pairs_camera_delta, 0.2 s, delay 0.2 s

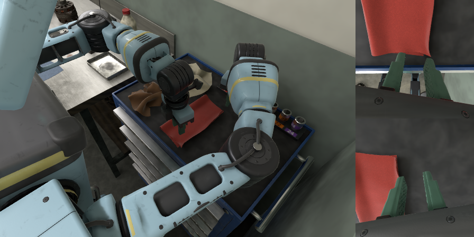R 199 -49 731, 1 60 80, 83 44 -34, 26. L 3 27 668, 4 61 79, 50 67 -55, 29. Base. Camera 761, 1 -63 -78

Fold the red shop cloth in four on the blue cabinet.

R: position x=+7 y=-9 z=-20 rotation rx=-0.2 ry=-9.0 rz=-10.5 grip=+11 | L: position x=-19 y=-52 z=+15 rotation rx=+0.9 ry=+10.8 rz=+9.1 grip=+3 | base forward=+0 left=+0 turn_left=+0.0
